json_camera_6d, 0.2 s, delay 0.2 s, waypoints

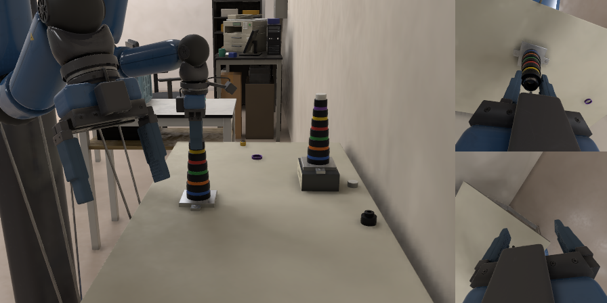R -127 37 569, 29 96 -3, -75 21 -63, 94. L -77 -24 1162, 1 95 30, -2 -30 95, 39. Base. Camera 480, -1 -95 -30
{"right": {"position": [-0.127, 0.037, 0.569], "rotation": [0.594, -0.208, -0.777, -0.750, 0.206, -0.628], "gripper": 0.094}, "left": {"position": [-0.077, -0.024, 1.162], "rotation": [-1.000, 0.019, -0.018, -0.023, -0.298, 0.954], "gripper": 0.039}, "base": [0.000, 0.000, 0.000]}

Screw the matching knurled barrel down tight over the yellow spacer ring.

{"right": {"position": [-0.126, 0.037, 0.570], "rotation": [0.596, -0.204, -0.777, -0.748, 0.210, -0.629], "gripper": 0.094}, "left": {"position": [-0.077, -0.024, 1.162], "rotation": [-0.996, -0.013, 0.083, 0.083, -0.298, 0.951], "gripper": 0.029}, "base": [0.000, 0.000, -0.001]}
